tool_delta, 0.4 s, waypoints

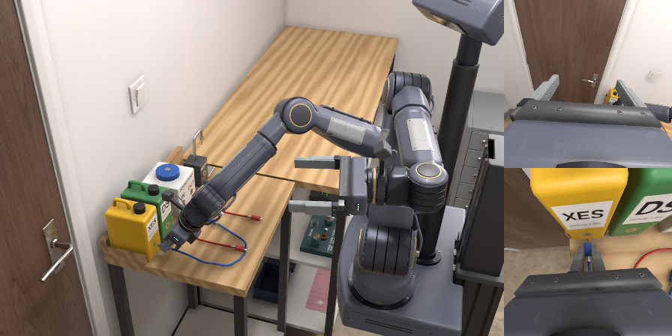R -233 1053 1173, -56 81 19, 32 0 95, 13. L 84 607 840, -99 7 15, 14 -9 99, 110. Base. Camera 1103, 0 56 83, 100 0 0

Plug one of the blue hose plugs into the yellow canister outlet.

R503501501500499500487 L500500500500500500500 B500500500
